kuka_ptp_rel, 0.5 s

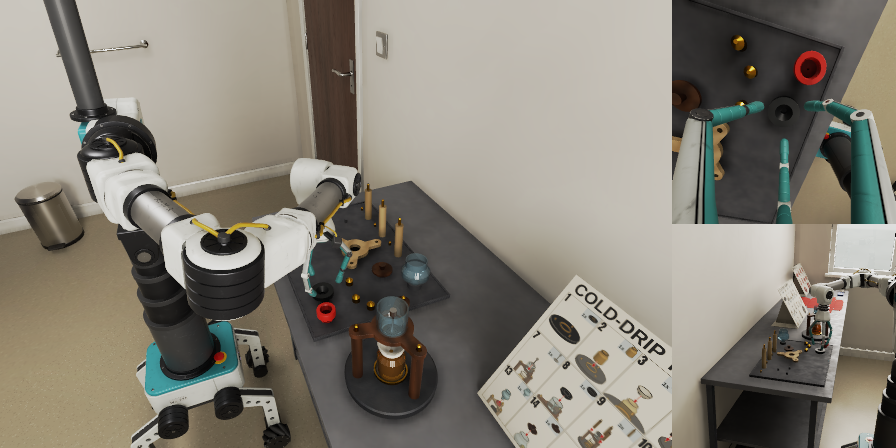R joints 90 70 -95 120 -96 83 64, 409 -268 817, 0 0 -100, -97 24 0, 71, tips 0 -42 199, 36 21 199, -36 21 199. Torso joints 288. Base. Camera 230 -982 1497, 25 78 -57, 94 -34 -5

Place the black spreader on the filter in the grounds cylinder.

PTP_REL {A1 -1.08, A2 -0.03, A3 -0.45, A4 -0.25, A5 -1.02, A6 -1.12, A7 -0.06}
GRIP(71.2)
